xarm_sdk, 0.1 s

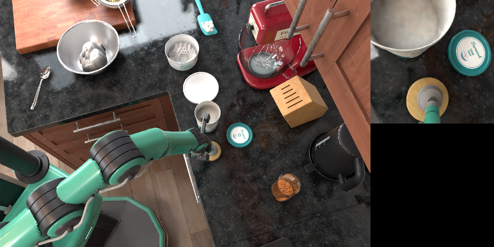R 296 543 1, 13 30 -95, 91 34 23, 0. Camera 430 207 1184, -22 30 -93, 87 49 -5
arm.set_servo_cartesian([296.3, 543.4, 0.6, 166.5, -13.3, 113.4])
arm.set_gripper_position(0)

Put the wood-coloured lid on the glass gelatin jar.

arm.set_servo_cartesian([295.1, 541.4, 0.7, 166.2, -13.6, 113.5])
